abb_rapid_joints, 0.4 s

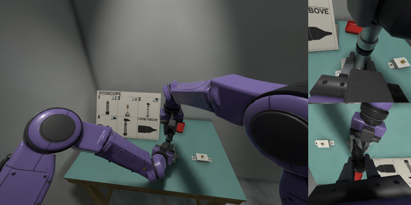R joints 151 -13 14 84 164 75 172, 535 -84 196, 1 1 -100, -5 100 1, 29. L joints 120 -2 44 108 -142 -59 149, 542 -87 78, 81 -38 -46, -42 -91 0, 30. Torso joints 678. Camera 139 -2 615, 84 -2 -54, -2 -100 0
T_ROB_R: MoveAbsJ [150.6,-12.8,13.6,84.3,163.8,75.1,172.3], vmax, fine, tool0;
T_ROB_R: g_MoveTo 29.0;
T_ROB_L: MoveAbsJ [120.0,-2.0,44.0,108.4,-141.9,-59.5,149.3], vmax, fine, tool0;
T_ROB_L: g_MoveTo 29.7;
Set_torso [678.4];

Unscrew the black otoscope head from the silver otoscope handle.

T_ROB_R: MoveAbsJ [146.0,-0.7,26.0,84.2,143.6,76.5,139.7], vmax, fine, tool0;
T_ROB_R: g_MoveTo 19.0;
T_ROB_L: MoveAbsJ [120.1,-2.0,44.0,108.3,-141.7,-59.4,149.1], vmax, fine, tool0;
T_ROB_L: g_MoveTo 20.0;
